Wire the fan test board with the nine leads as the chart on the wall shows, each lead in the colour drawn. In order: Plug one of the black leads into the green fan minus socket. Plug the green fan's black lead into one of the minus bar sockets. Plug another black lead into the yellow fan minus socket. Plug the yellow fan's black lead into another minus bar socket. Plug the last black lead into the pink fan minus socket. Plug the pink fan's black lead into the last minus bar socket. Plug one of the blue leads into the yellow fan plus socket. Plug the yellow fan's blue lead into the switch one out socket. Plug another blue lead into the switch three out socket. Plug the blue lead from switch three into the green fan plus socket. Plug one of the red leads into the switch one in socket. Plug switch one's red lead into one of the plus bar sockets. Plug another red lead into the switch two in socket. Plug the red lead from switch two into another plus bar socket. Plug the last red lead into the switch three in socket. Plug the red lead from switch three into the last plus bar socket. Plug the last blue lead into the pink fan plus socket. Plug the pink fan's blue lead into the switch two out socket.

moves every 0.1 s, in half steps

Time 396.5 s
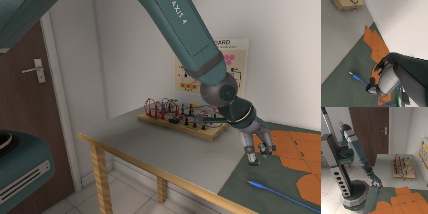C518 R563574355523593471579500562011t518528606i518565608m507543574e476456338

R500560496
R498538498
R500518500500500500500
hold
R500502500
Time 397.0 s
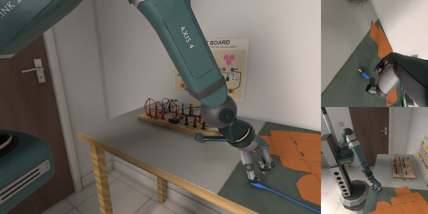C518 R564584354524592470579500562011t518528606i518565608m507543574e481461339

hold
hold
hold
R498516500t500502500i500498500
R496530500t501507497i501493497m500500498
R496532500t500503499i500497499m499500500
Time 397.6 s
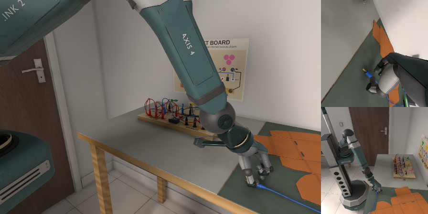C518 R563588354524592470579500562005t518532605i518561606m507543573e483463339

R498522500t500509497i501492497m500500498
R498514500t500500501i500499501m500500501
R500510500t500497502i500503502
Ri499505502
hold
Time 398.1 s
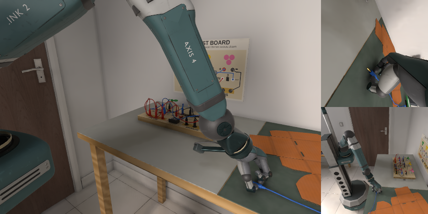C518 R563591354524592470579500562006t518531606i518563608m506543574e485466340

hold
hold
Rt500505500i501495500
hold
hold
Ri500495500
